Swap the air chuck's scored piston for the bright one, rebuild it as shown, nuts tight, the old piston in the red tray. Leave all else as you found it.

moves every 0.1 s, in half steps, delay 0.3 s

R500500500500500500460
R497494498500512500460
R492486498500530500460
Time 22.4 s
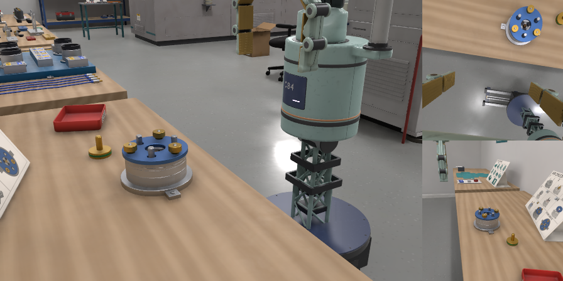C522 R527535436500600500453500588176e562383527

R483486497500548500460
R473494498500564500460
R461500495500572500460
R449500493500572500460
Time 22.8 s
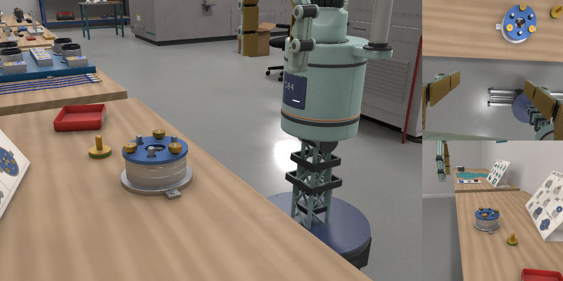C522 R527534436500600500463500593157e561383527

R441500490500572500460
R436502490500572500460
R432504490499572502500
R432506490499572502500
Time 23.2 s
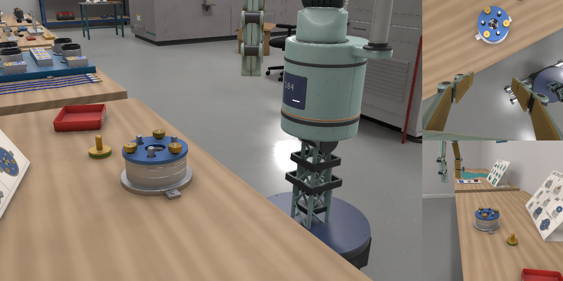C522 R517533435500600500522500598092e557384527

R433526491499572502500
R434554489499572502500
R434570489499572502500
R438576491498572503500
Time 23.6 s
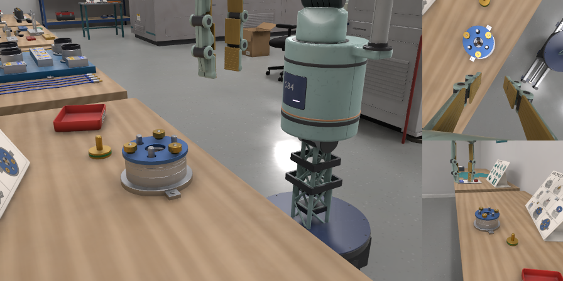C522 R504533433501600500566499575060e549390524

R449570493498566503500
R459556494498558503500
R471540494498540503500
R481524496498516503500
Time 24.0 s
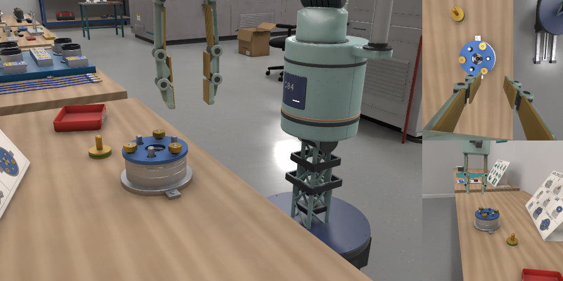C522 R488549431502600501597498522060e538401518

R491512499
R497504501
hold
R500500500
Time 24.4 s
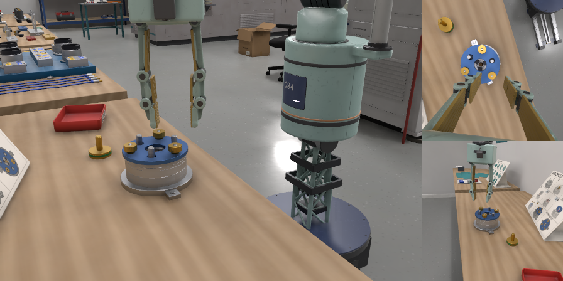C522 R482556430501600500600499498060e533408514

R500500500500500500476
R500512500
R500528500
R500544500
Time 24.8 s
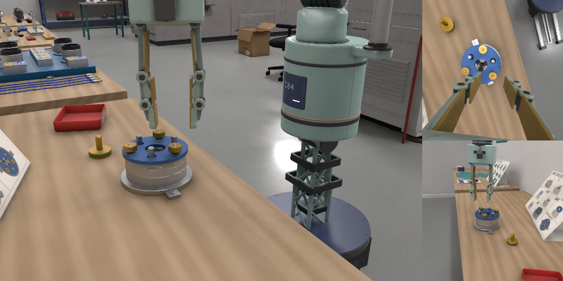C522 R482557430500600500600500499060e533407514

R500550500
R502542501499500502500
R500530500
R500512500
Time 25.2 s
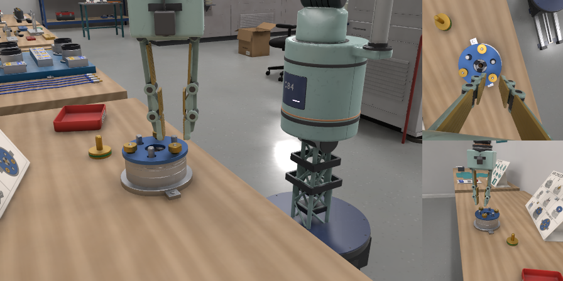C522 R482564430501600500600499499036e531410513

R500504500
hold
R500498500500500500481
hold
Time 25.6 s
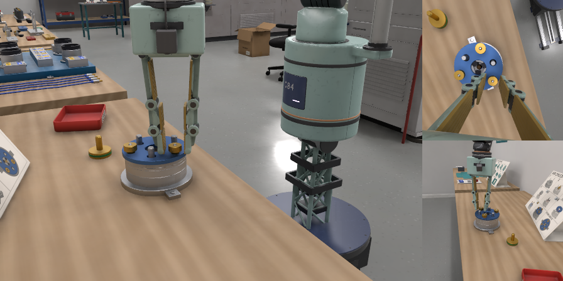C522 R482569430500600500600500499036e531413510

hold
hold
hold
hold
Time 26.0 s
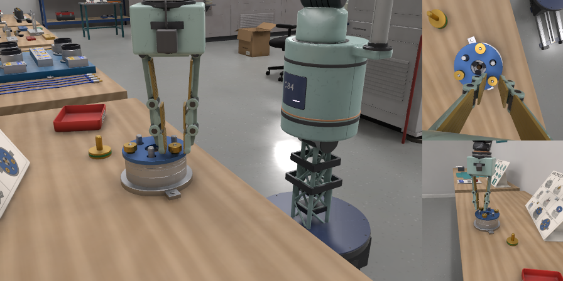C522 R482569430500600500600500499027e531413511

R500500500500500500491
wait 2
R500500500500466500500
R500500500500432500500
R500500500500420500500
R500500500500420500500
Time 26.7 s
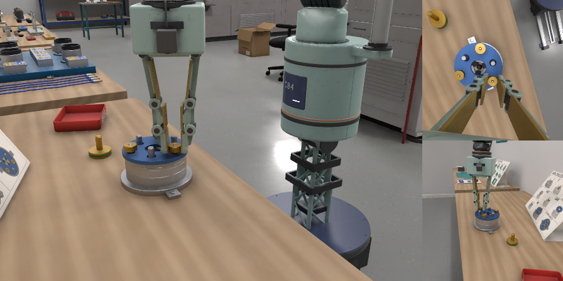C522 R482569430500600500600500499023e531413511

R500500500500420500500
R500500500500420500500
R500500500500420500500
R500500500500420500500
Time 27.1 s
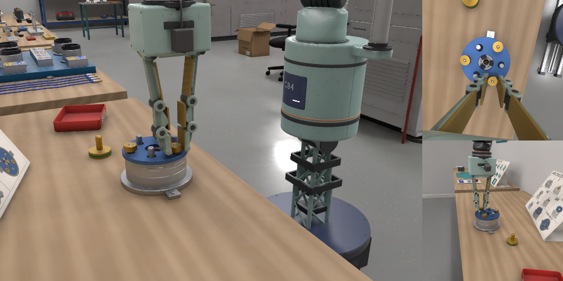C522 R482569430500600500585500553023e531413511

R500500500500420500500
R500500500500422500500
R500500500500420500500
R500500500500420500500
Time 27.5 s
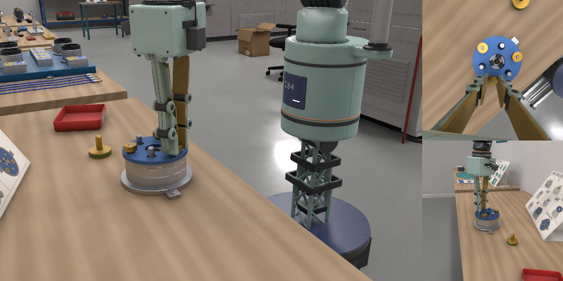C522 R482569430500600500538500592023e531413510

R500500500500420500500
R500500500500420500500
R500500500500420500500
R500500500500420500500
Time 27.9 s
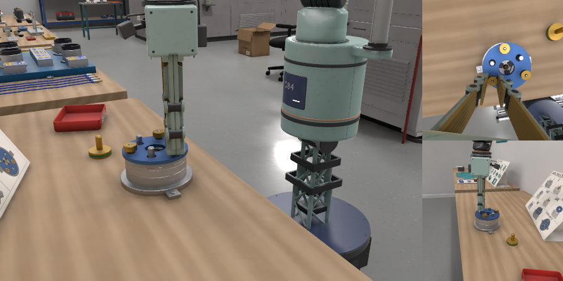C522 R482569430500600500478500597023e531413510

R500500500500420500500
R500500500500420500500
R500500500500420500500
R500500500500420500500
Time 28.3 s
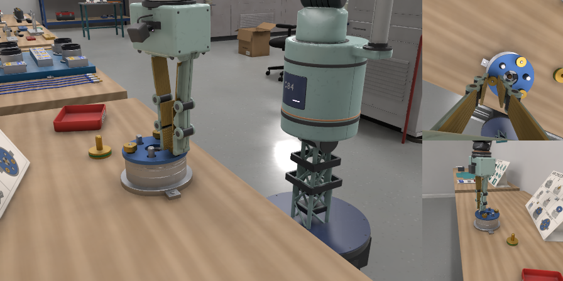C522 R482569430500600500430500572023e531413510

R500500500500420500500
R500500500500420500500
R500500500500420500500
R500500500500420500500
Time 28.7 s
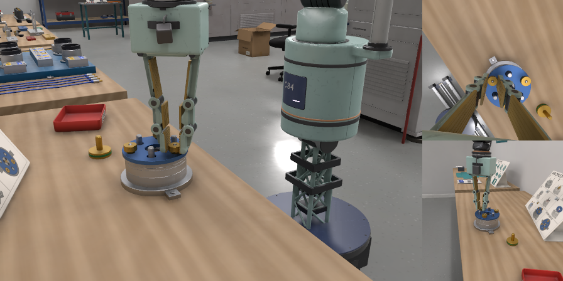C522 R482569430500600500401500511023e531413511

R500500500500422500500
R500500500501422498500
R500500500500420500500
R500500500500420500500
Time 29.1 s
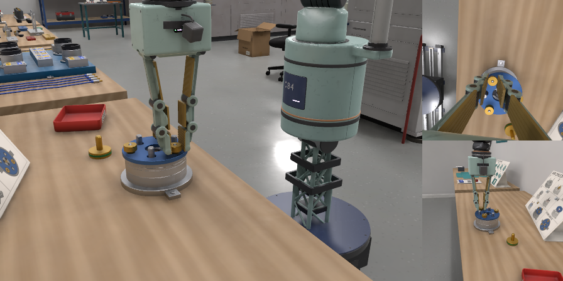C522 R482569430500600500413500451023e531413511

R500500500500420500500
R500500500500420500500
R500500500500420500500
R500500500500420500500
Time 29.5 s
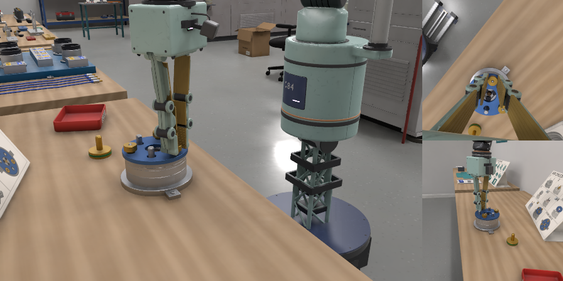C522 R482569430500600500457500410023e531413511

R500500500500420500500
R500500500500430500510
R500500500500462500509
hold
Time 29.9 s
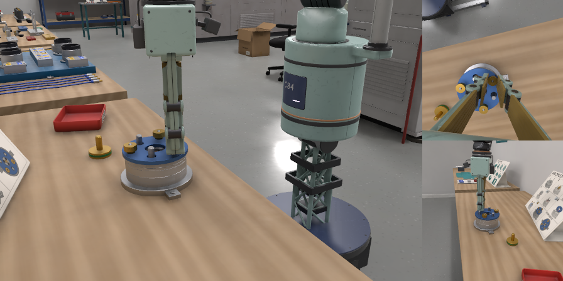C522 R482569430500600500518500402023e530413511

R500500500500500500500
R500500500500510500500
R500500500500542500500
R498500499500570500500
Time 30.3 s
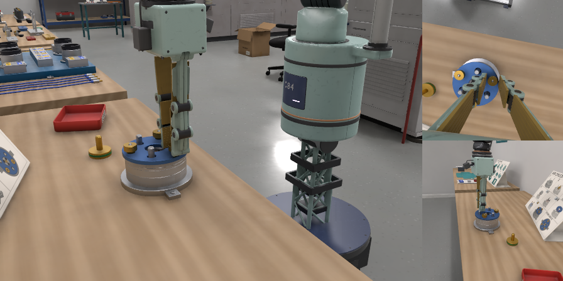C522 R482569430500600500549500413033e531413511

R498500499500580500500
R500500500500580500500
R500500500500580500500
R500500500500580500500
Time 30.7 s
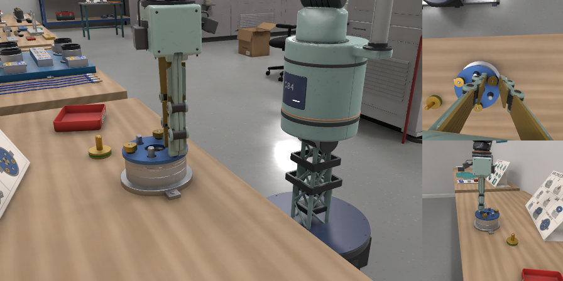C522 R482569430500600500522500402032e530413511

R500500500500580500500
R500500500500580500500
R500500500500578500500
R500500500502578501500
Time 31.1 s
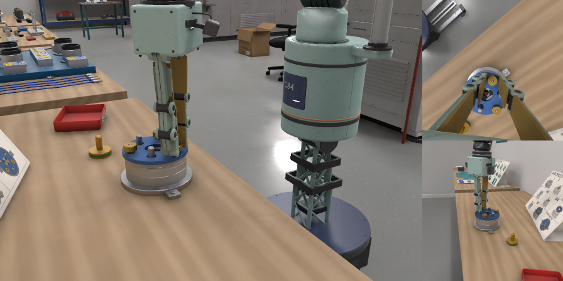C522 R482569430500600500460500408032e530413511

R500500500500580500500
R500500500500580500500
R499500502500580500500
R501500498500580500500
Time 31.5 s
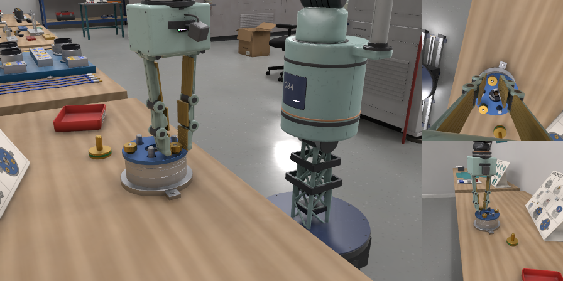C522 R482569430500600500415500448032e531413511

R500500500500580500500
R500500500500580500500
R500500500500580500500
R500500500500580500500
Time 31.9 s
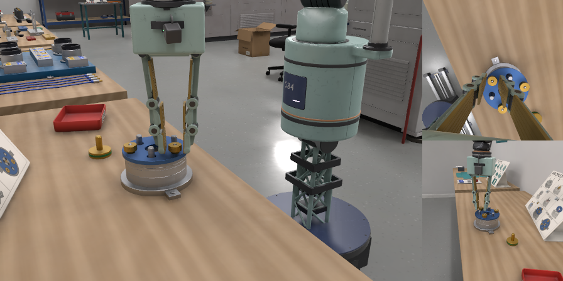C522 R482569430500600500400500507032e531413511

R500500500500578500500
R500500500500578500500
R500500500500580500500
R500500500500580500500
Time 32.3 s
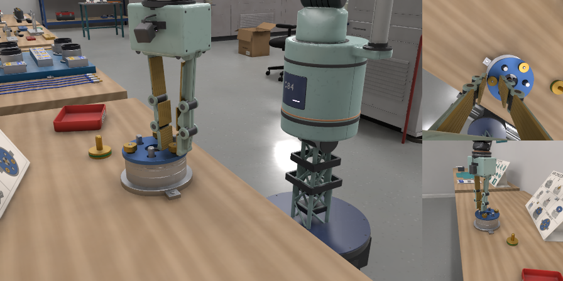C522 R482569430500600500419500558032e531413511

R500500500500580500500
R500500500500580500500
R500500500500580500500
R500500500500580500500
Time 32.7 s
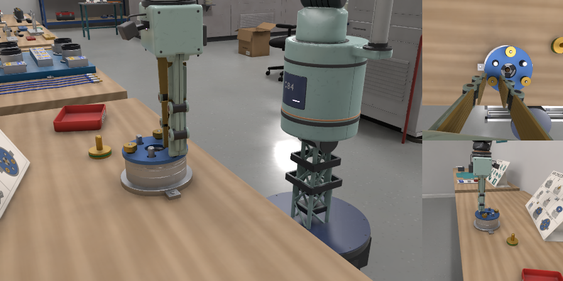C522 R482569430500600500474500597032e531413511

R500500500500580500500
R500500500500580500500
R500500500500580500500
R500500500500580500500
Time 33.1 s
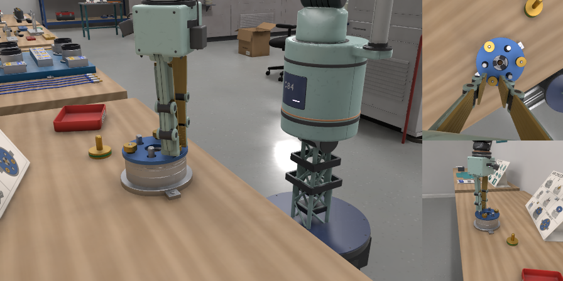C522 R482569430500600500535500594032e531413510

R500500500500580500500
R500500500500578500500
R500500500499578502500
R500500500499564502500
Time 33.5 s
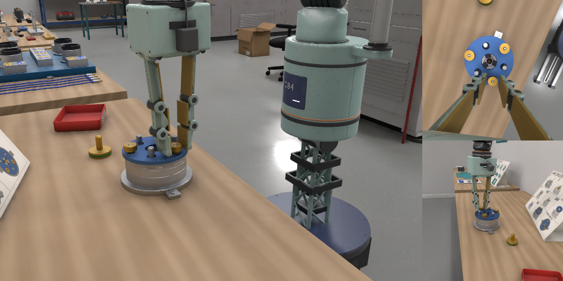C522 R482569430500600500583500555032e530413510

R500498500500532500500
R500500500
hold
R500500500500500500484
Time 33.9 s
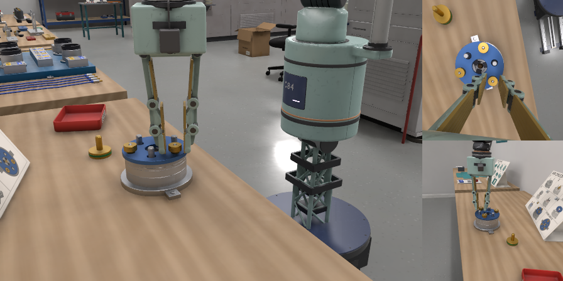C522 R482569430500600500600500502032e531413511

hold
hold
hold
hold
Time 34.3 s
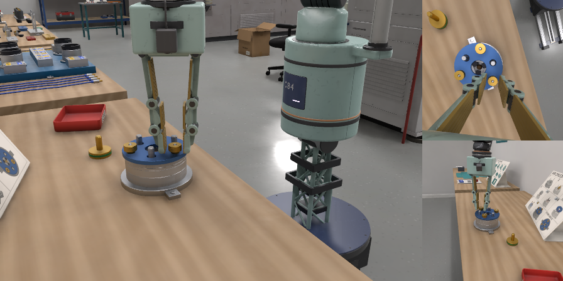C522 R482569430500600500600500498030e531413511

hold
R500500500500500500491
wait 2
R500500500500464500500
R500500500500430500500
R500500500500420500500
R500500500500422500500
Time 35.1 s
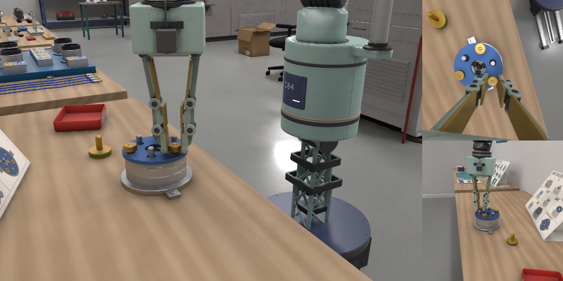C522 R482569430500600500600500498023e531413510

R500500500500420500500
R500500500500420500500
R500500500500420500500
R500500500500420500500
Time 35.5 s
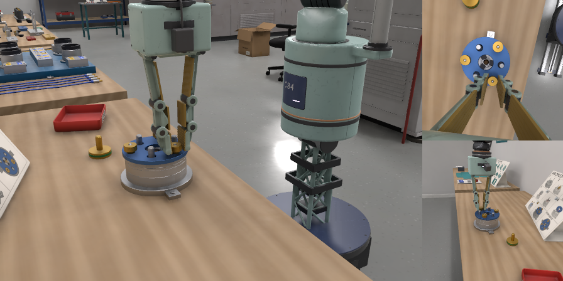C522 R482569430500600500585500553023e531413511

R500500500500420500500
R500500500500420500500
R500500500500422500500
R500500500500420500500
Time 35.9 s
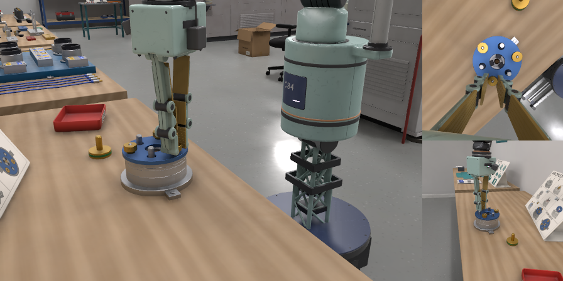C522 R482569430500600500538500592023e531413511

R500500500500420500500
R500500500500420500500
R500500500500420500500
R500500500500420500500
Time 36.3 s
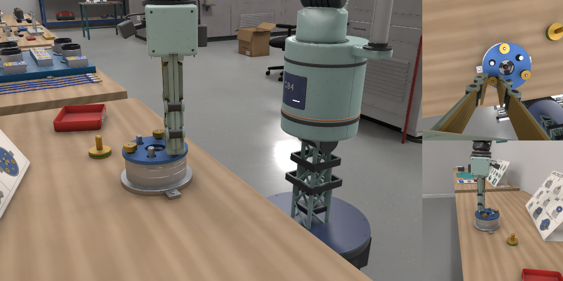C522 R482569430500600500486500599023e531413511

R500500500500420500500
R500500500500420500500
R500500500500422500500
R500500500500422500500
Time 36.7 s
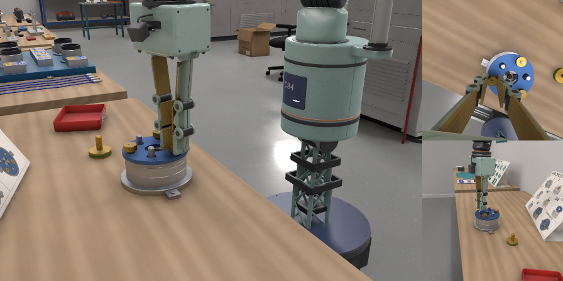C522 R482569430500600500425500566023e531413511

R500500500500420500500
R500500500500420500500
R500500500500420500500
R500500500500420500500
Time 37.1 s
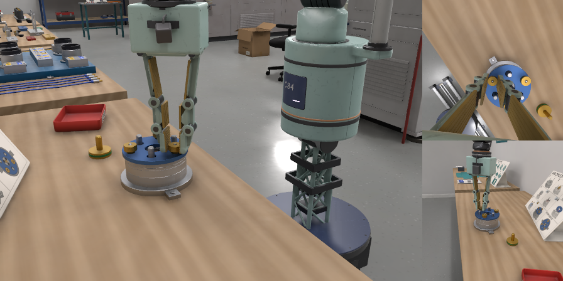C522 R482569430500600500402500519023e531413511

R500500500500420500500
R500500500500420500500
R500500500500420500500
R500500500500420500500
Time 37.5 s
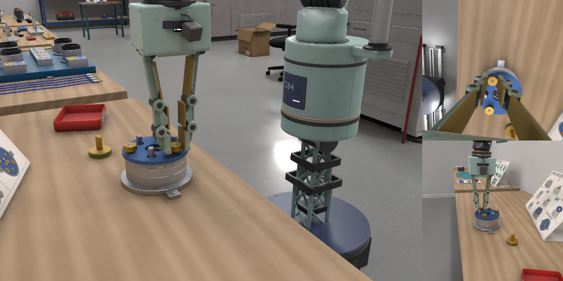C522 R482569430500600500413500451023e531413511

R500500500500420500500
R500500500500420500500
R500500500500420500500
R500500500500420500500
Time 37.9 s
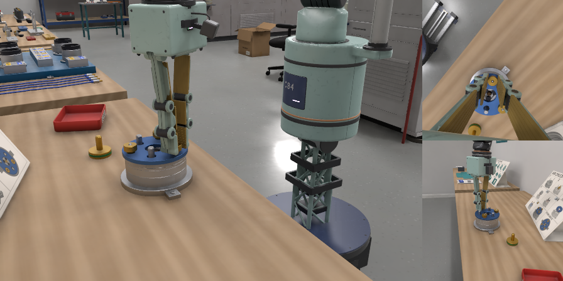C522 R482569430500600500457500410023e531413511

R500500500500420500500
R500500500500430500510
R500500500500462500509
hold
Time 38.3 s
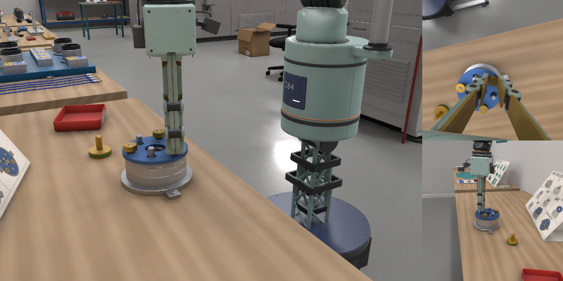C522 R482569430500600500518500402023e530413511

hold
R500500500500510500500
R500500500500542500500
R500500500500570500500
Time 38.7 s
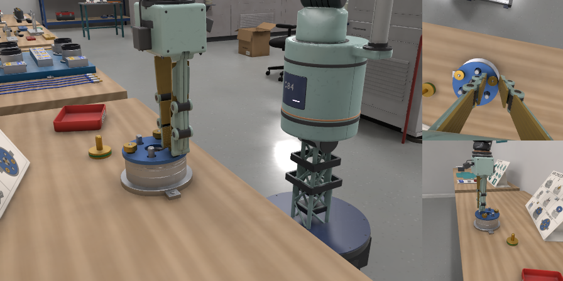C522 R482569430500600500549500413032e530413511

R498500499500580500500
R498500499502580501500
R500500500502580501500
R502500501500580500500
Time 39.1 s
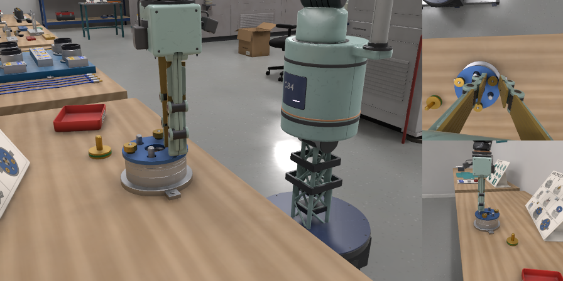C522 R482569430500600500529500404032e530413511

R500498500500580500500
R500500500500580500500
R500500500500580500500
R500500500500580500500
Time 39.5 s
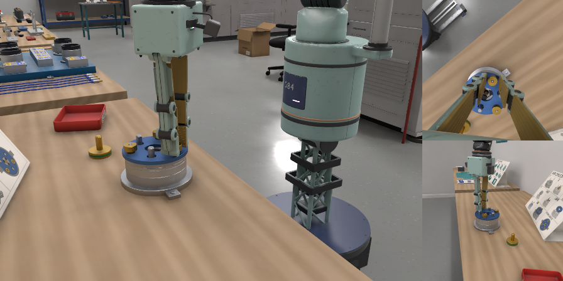C522 R482569430500600500461500408032e531413511

R500500500500580500500
R500500500500580500500
R500500500500578500500
R500500500500578500500
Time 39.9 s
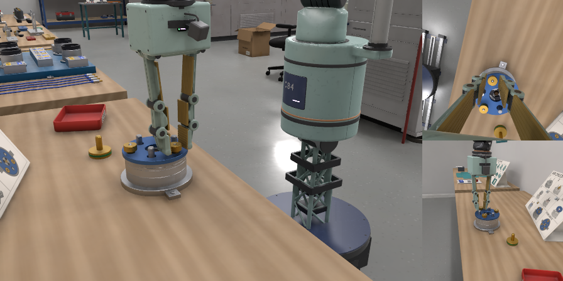C522 R482569430500600500419500442032e531413511

R500500500500580500500
R500500500500580500500
R500500500500580500500
R500500500500580500500
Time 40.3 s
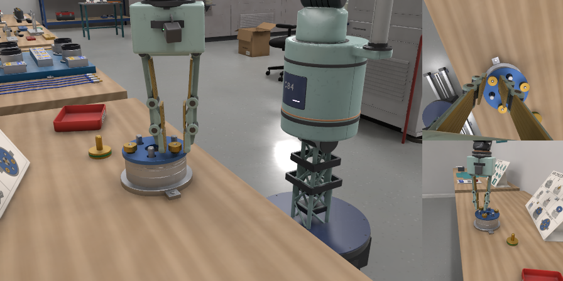C522 R482569430500600500400500507032e531413511

R500500500500580500500
R500500500500580500500
R500500500500580500500
R500500500500580500500
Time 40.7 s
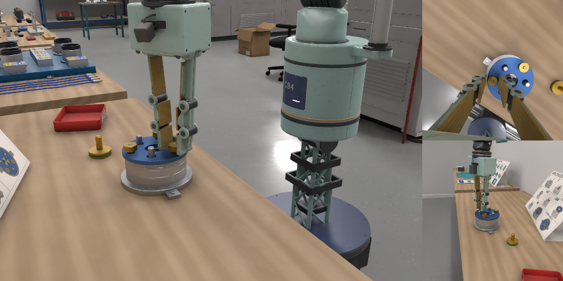C522 R482569430500600500423500564032e531413511

R500500500500580500500
R500500500500580500500
R500500500500578500500
R500500500500580500500
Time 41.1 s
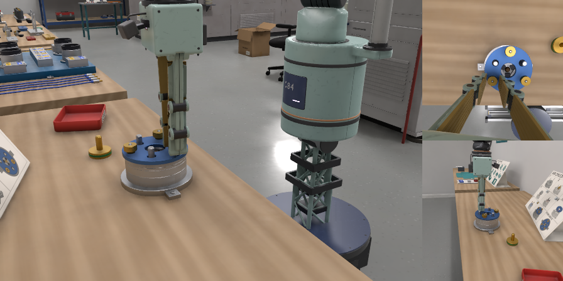C522 R482569430500600500474500597032e531413511

R500500500500580500500
R500500500500580500500
R500500500500580500500
R500500500500580500500
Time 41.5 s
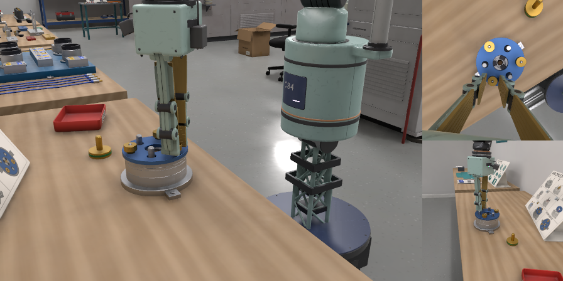C522 R482569430500600500535500594032e531413511

R500500500500578500500
R500500500500580500500
R500500500500580500500
R500500500500564500500
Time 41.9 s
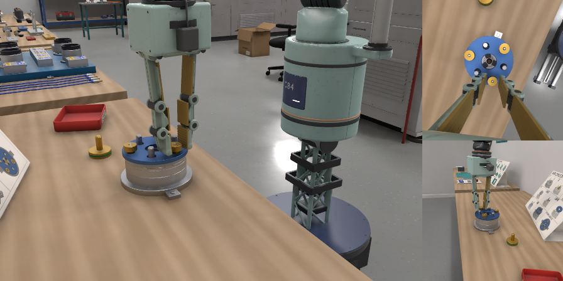C522 R482569430500600500583500555032e531413511

R500500500500532500500
hold
hold
R500500500500498500484
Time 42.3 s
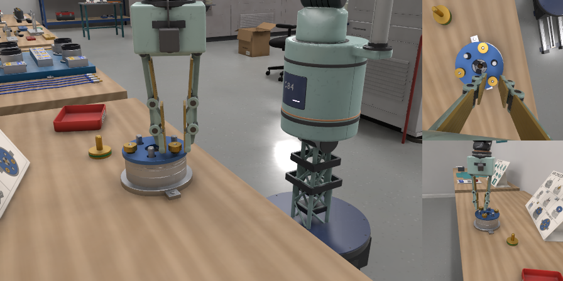C522 R482569430500600500600500502032e531413511

hold
hold
hold
hold
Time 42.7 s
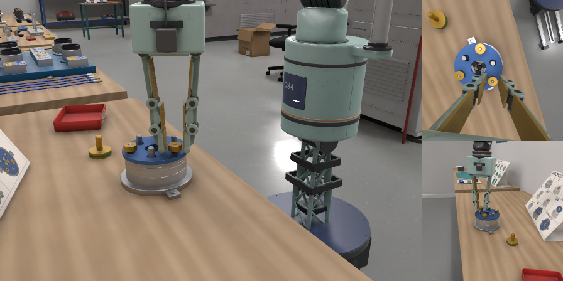C522 R482569430500600500600500498032e531413511

hold
R500500500500500500491
hold
hold
